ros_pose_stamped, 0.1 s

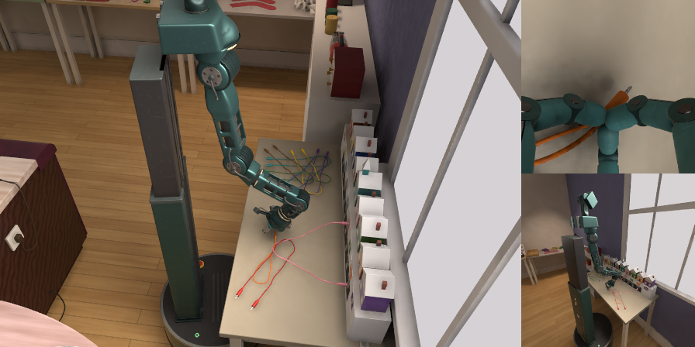R 265 -17 28, -11 55 -83, 77 58 28, 2, tips 0 -11 136, 5 3 133, -10 6 136. Base. Camera 105 -1119 1309, 7 74 -67, 100 -8 2
pose: {position: {x: 0.2648, y: -0.0174, z: 0.0277}, orientation: {x: -0.395, y: -0.871, z: -0.238, w: 0.170}}
gripper: {position: 0.0021}
thumb: {thumb_x: 0.0000, thumb_y: -0.0109, thumb_z: 0.1359}
index: {index_x: 0.0053, index_y: 0.0031, index_z: 0.1333}
middle: {middle_x: -0.0095, middle_y: 0.0055, middle_z: 0.1361}
base: {forward: 0.0000, left: 0.0000, turn_left: 0.000}

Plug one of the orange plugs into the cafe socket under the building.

pose: {position: {x: 0.2676, y: -0.0206, z: 0.0524}, orientation: {x: -0.421, y: -0.865, z: -0.246, w: 0.117}}
gripper: {position: 0.0000}
thumb: {thumb_x: 0.0000, thumb_y: -0.0049, thumb_z: 0.1319}
index: {index_x: 0.0013, index_y: 0.0011, index_z: 0.1303}
middle: {middle_x: -0.0005, middle_y: 0.0005, middle_z: 0.1301}
base: {forward: 0.0001, left: 0.0000, turn_left: 0.000}
